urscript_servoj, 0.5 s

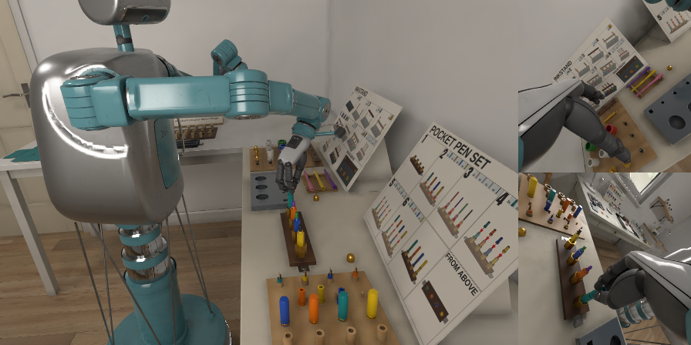R joints 98 3 -111 59 -69 112 10, 471 -114 96, -8 -2 -100, -71 -70 7, 2, tips 14 38 124, 24 53 126, 6 56 125. L joints 51 48 -24 143 52 -114 56, 409 238 225, 0 0 -100, -100 0 0, 96, tips 15 12 123, 21 -106 124, 4 -106 125. Torso joints 287. Base. Camera 388 -909 492, 0 92 -40, 100 -3 -7
servoj([1.7107, 0.0446, -1.9447, 1.0292, -1.2122, 1.9493, 0.1724]) # right
rq_move(250) # right
set_thumb([0.014, 0.038, 0.124]) # right
set_index([0.024, 0.053, 0.126]) # right
set_middle([0.006, 0.056, 0.125]) # right
servoj([0.8964, 0.8426, -0.4152, 2.5044, 0.9144, -1.9959, 0.9841]) # left
rq_move(0) # left
set_thumb([0.015, 0.012, 0.123]) # left
set_index([0.021, -0.106, 0.124]) # left
set_middle([0.004, -0.106, 0.125]) # left
set_torso([0.287])
set_base([0.000, 0.000, 0.0000])

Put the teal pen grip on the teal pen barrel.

servoj([1.6649, 0.2992, -1.8367, 1.0515, -0.8554, 1.6666, 0.9618]) # right
rq_move(255) # right
set_thumb([0.016, 0.046, 0.121]) # right
set_index([0.023, 0.050, 0.124]) # right
set_middle([0.006, 0.050, 0.123]) # right
servoj([0.9020, 0.8405, -0.4143, 2.5048, 0.9183, -2.0009, 0.9857]) # left
set_torso([0.286])
